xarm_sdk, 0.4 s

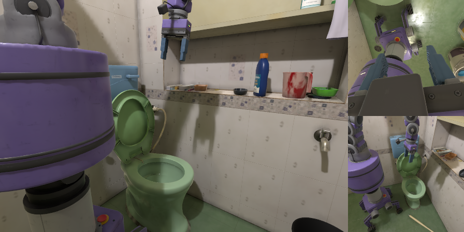R 330 -258 981, -7 12 -99, -15 -98 -11, 69. Base. Camera -323 -450 930, 93 27 -26, 28 -96 0
arm.set_servo_cartesian([330.2, -258.0, 981.1, -173.9, 5.2, -7.9])
arm.set_gripper_position(624)
base.move(0.0, 0.0, 0.0)

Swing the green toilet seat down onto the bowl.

arm.set_servo_cartesian([382.1, -173.9, 965.5, -172.1, 6.5, -9.9])
arm.set_gripper_position(552)
